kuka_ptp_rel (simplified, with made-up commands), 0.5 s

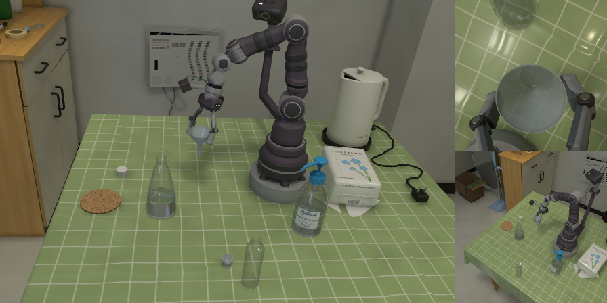R joints 15 0 6 126 -18 41 -37, 233 20 170, 23 19 -95, 65 -76 0, 60. Camera 310 964 680, -14 -85 -50, -99 11 9

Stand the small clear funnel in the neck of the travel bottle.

PTP_REL {A1 -14.62, A2 1.30, A3 14.33, A4 -5.94, A5 1.82, A6 3.13, A7 8.64}
GRIP(56.6)
